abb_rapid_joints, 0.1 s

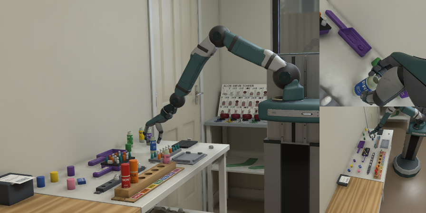R joints 82 51 98 -11 0, 160 -620 65, 0 -7 -100, 14 -99 7, 38, tips 15 21 124, 21 73 126, 4 73 125. Torso joints 736. Base. Camera 1925 463 487, -86 -50 -12, -50 86 -4
MoveAbsJ [82.2,51.4,98.4,-10.8,-0.5], vmax, fine, tool0;
g_MoveTo 37.7;
Set_thumb [14.6,20.5,123.9];
Set_index [21.1,73.4,125.6];
Set_middle [3.6,73.0,125.4];
Set_torso [736.0];
Set_base [0.0,0.0,0.0];

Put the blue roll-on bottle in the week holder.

MoveAbsJ [82.1,52.0,98.2,-11.2,-0.2], vmax, fine, tool0;
g_MoveTo 38.0;
Set_thumb [14.7,20.6,123.9];
Set_index [21.2,73.9,125.6];
Set_middle [3.6,72.9,125.3];
